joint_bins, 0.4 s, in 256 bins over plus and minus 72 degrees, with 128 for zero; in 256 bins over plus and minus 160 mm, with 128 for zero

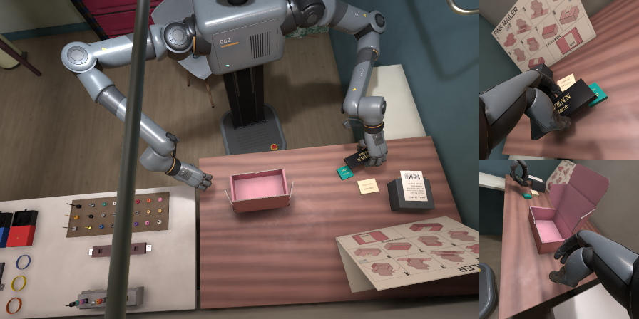R joints 62 101 -83 126 118 -29 -19, 455 -265 922, -17 20 -97, 75 66 0, 26, tips 17 25 124, 25 68 125, 6 68 125, -14 68 121. L joints -2 63 -17 120 30 -63 51, 523 359 883, -1 0 -100, -98 -18 1, 44, tips 17 -13 124, 26 -74 124, 6 -74 125, -15 -74 121. Torso joints 672. Base. Camera 782 -101 1858, -35 -1 -94, 22 97 -10

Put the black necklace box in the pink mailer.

128 128 128 128 128 128 128 69 128 128 128 128 128 128 128 128 128 128 128 128 138 120 114 141 117 113 134 78 128 128 128 128 128 128 128 128 128 128 128 128 128 128 128 128
